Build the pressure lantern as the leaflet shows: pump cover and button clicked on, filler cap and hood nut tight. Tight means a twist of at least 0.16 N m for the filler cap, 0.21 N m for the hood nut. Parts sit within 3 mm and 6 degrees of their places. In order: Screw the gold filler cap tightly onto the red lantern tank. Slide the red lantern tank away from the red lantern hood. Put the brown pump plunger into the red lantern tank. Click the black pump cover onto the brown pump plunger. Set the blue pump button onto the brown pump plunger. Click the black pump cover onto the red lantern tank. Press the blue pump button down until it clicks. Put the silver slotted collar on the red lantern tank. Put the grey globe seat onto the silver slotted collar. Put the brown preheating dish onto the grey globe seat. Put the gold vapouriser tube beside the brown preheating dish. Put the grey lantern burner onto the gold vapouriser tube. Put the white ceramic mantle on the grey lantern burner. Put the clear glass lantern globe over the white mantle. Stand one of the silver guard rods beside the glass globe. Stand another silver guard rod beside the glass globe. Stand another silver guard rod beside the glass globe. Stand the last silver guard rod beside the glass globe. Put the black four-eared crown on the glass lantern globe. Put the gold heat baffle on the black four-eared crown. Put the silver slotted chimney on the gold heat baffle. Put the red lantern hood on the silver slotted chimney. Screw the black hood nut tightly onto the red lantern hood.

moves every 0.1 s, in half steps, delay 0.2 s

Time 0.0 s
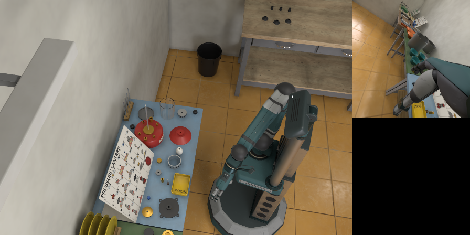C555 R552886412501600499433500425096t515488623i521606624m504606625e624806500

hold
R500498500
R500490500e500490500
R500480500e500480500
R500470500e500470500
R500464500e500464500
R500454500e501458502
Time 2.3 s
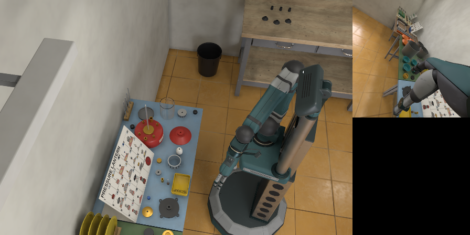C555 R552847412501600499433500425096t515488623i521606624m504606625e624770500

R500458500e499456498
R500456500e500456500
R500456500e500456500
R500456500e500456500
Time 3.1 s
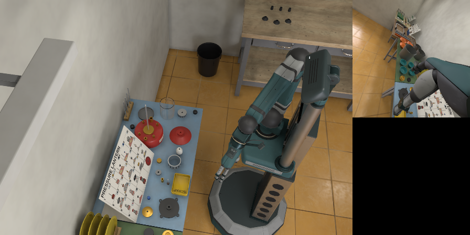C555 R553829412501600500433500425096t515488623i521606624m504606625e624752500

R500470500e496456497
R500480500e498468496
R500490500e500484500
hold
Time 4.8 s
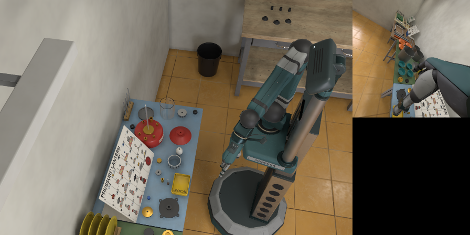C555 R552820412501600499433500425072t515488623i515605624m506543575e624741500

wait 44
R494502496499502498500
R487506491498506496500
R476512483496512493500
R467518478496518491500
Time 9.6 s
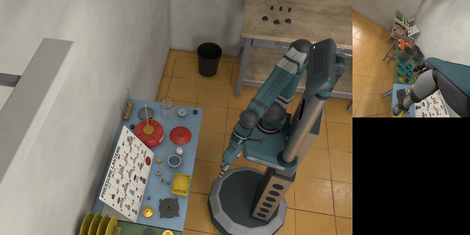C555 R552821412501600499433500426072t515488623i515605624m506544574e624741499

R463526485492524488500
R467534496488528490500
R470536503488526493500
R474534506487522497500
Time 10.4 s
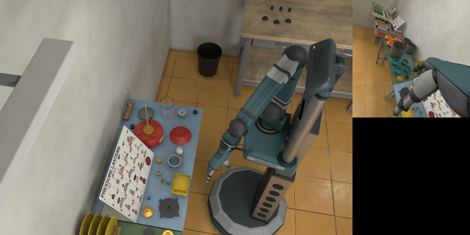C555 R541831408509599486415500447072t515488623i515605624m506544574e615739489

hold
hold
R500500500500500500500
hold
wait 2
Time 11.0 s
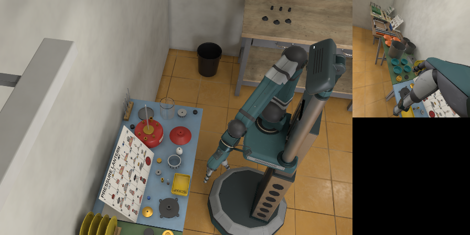C555 R540832408509598485414500448072t515488623i515605624m506544574e614739488

B500500499
B500500495
B500500488
B500500480
R499500503 B500500473
B500500466
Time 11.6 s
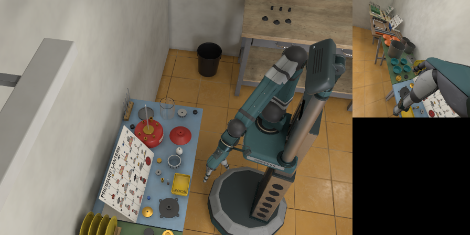C555 R539832409509598485414500449072t515488623i515605624m506544574e614739488

B500500459
B500500453
B500500447
R498500501 B500500442
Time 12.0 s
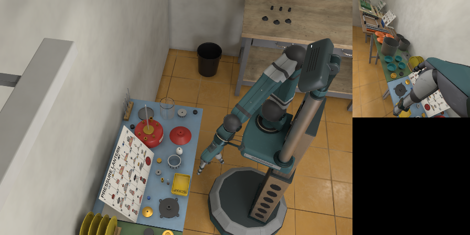C555 R533832418507599484410500457072t515488623i515605624m506544574e615739490

B500500436
B500500432
B500500427
B500500423
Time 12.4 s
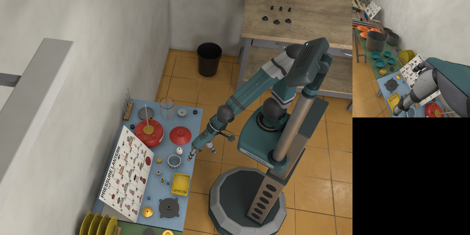C555 R524832434505599484404500473072t515488623i515605624m506544574e616739491

B500500419
R501500502 B500500416
B500500414
B500500412
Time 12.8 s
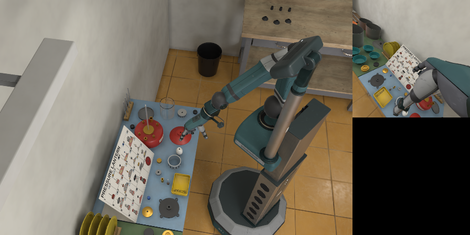C555 R516832457501599483400500494072t515488623i515605624m506544574e618739494

B500500411
B500500410
B500500409
B500500409
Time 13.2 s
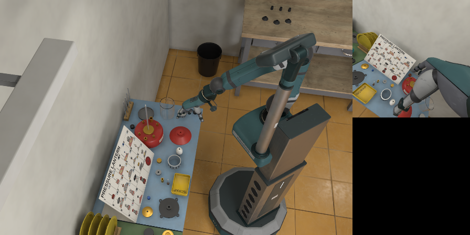C555 R513832485497599483402500519072t515488623i515605624m506544574e622739495

B500500411
B500500412
B500500414
B500500417
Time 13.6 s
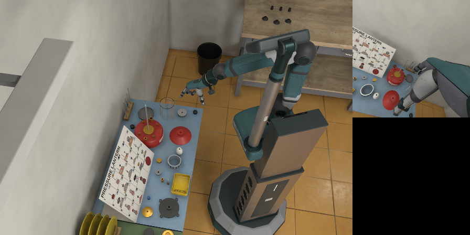C555 R518832514493599484410500543072t515488623i515605624m506544574e625739496

B500500420
B500500422
B500500428
B500500432
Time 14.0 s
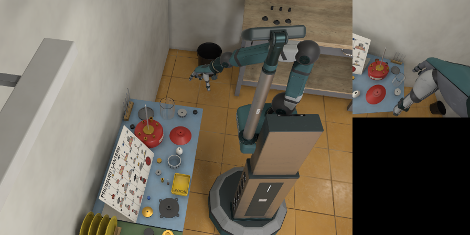C555 R529832539489599487423500563072t515488623i515605624m506544574e629739496

B500500437
B500500442
B500500448
B500500454
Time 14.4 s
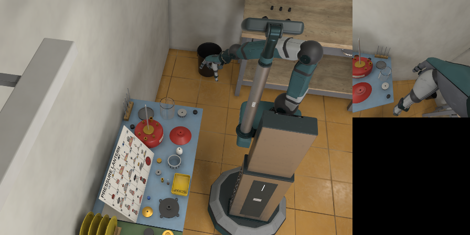C555 R542832557487599489436500577072t515488623i515605624m506544574e631739496

B500500461
R500498500 B500500468
B500500475
R499500498 B500500482
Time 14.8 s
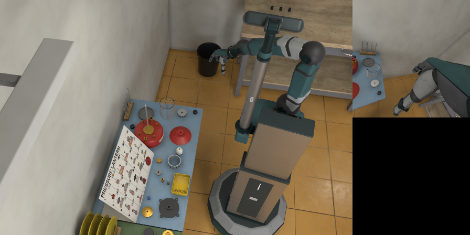C555 R553832568485599491447500585072t515488623i515605624m506544574e633739495

B500500489
B499500495
B494500499
B485500501
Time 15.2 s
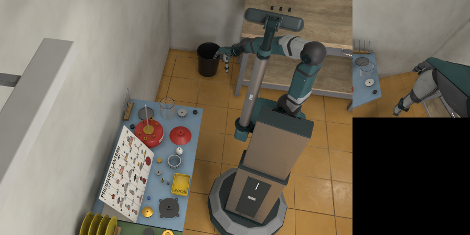C555 R557832572485598492452500588072t515488623i515605624m506544574e634739494

B474500501
R497498495 B463500501
B453500501
B445500501
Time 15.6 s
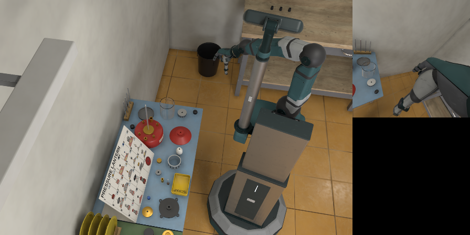C555 R556832567485598491452500588072t515488623i515605624m506544574e632739489

B439500501
B434500501
B429500501
B428500501
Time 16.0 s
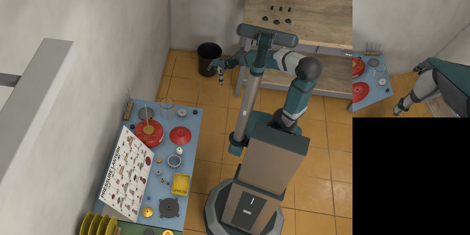C555 R547832547485598491452500588072t515488623i515605624m506544574e623739470

B428500501
B429500501
B431500501
B436500501
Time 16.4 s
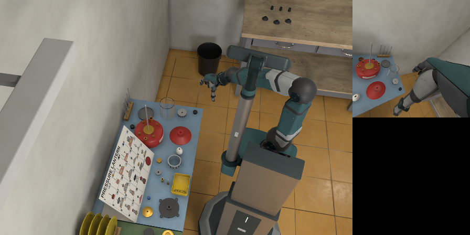C555 R535832520485598492452500588072t515488623i515605624m506544574e612739443

B443500501
B451500501
B460500500
B469500500
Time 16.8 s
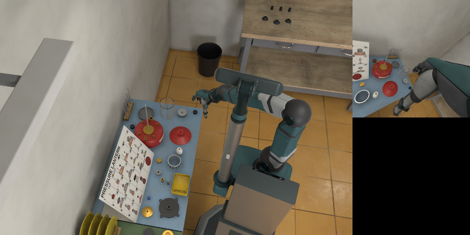C555 R524832496485599492452500588072t515488623i515605624m506544574e601739419

B480500500
B491500501
B498500510
B501500526
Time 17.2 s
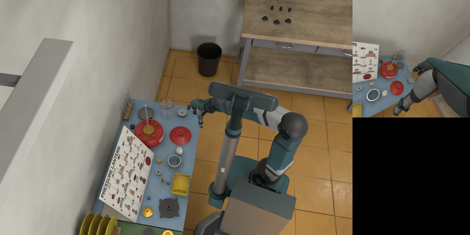C555 R519832483485599492452500588072t515488623i515605624m506544574e596739407

B501500544
R496500496 B500500555
B500500554
B500500542
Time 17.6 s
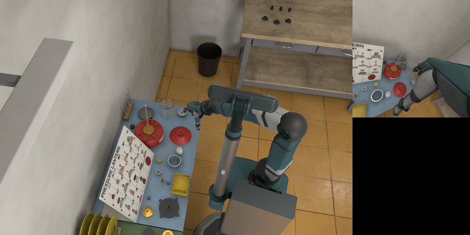C555 R513832479485598490446500584072t515488623i515605624m506544574e595739407

B500500524
R503500501
R503498501
hold
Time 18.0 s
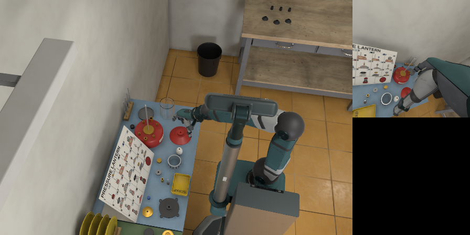C555 R503832468487598489436500577072t515488623i515605624m506544574e593739407

hold
hold
hold
hold
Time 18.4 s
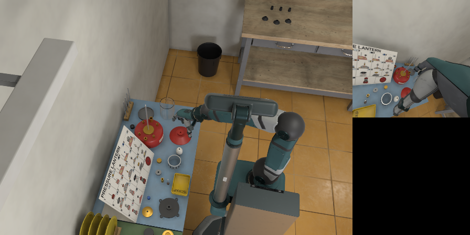C555 R503832469487598489436500577072t515488623i515605624m506544574e593739407

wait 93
R496510502t500510502i500484502
R491524504502498499500t500512502i500483502
R482550509504494498500t500512501i500485501
R474570511505492497500t500510500i500489500
R467590514505490497500t500509500i500489500
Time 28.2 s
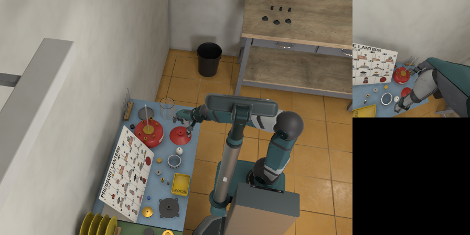C555 R503834469487599489436500577058t515495625i515593626m506544574e592739409

R463600516508488498500t500510500i500489500
R461606515508486498500t500510500i500491500
R462606514507486496500t500509500
R462606514509486496500t500508500
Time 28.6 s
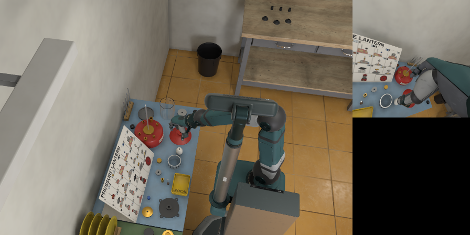C555 R496851472490599492430499572039t515507625i515579626m506544574e578741419

R463606511510484497500t500500499i500495499
R463608511511482495500t501512498i502484497m500500498
R463606511511482495500t500503499i500496499m500500501
R461608512511480495500t501516497i501489497m500500498
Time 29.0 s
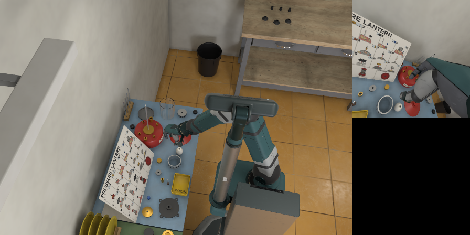C555 R489873475494600497423497564027t515516625i515573626m506544574e559750432

R461606511513480494500t499499501i498509502m500500501
R461606511512478492500
R461606512513478491500i499510502
R461606512513478491500m500500501
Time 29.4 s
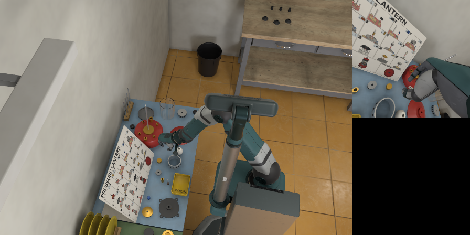C555 R481895478499600503415497553012t516527623i516564624m506544573e542764442

R463604511513478494500
R470598508511482495500t500499500
R479588506509486496500
R488562504
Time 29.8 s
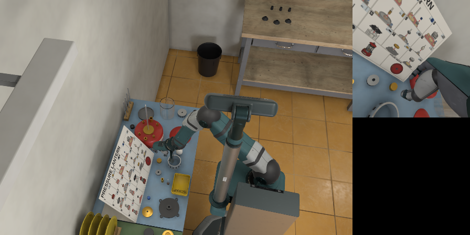C555 R474916480504599512408499539023t515521625i515573626m506544574e529783448

R496540502502496499500
R500516500
R500506500
R498500501501500502500
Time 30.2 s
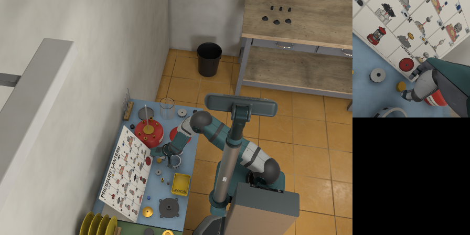C555 R471930482506599516405500532023t515520625i515573626m506544574e524796451

R500500500
hold
hold
hold
